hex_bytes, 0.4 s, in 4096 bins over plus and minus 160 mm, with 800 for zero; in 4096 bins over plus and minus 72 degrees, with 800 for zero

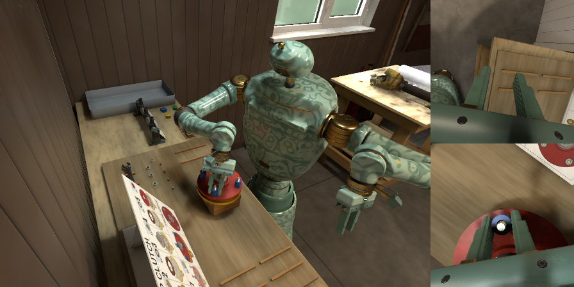R 35 688 618, -10 91 -40, -97 0 23, 24. L 405 612 427, -10 94 -33, -88 -24 -42, 32. Base. Camera 832, 3 61 79, 100 -5 0

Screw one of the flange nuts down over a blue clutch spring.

8028037DC8027FA801A83800800800800800800B5D800800800
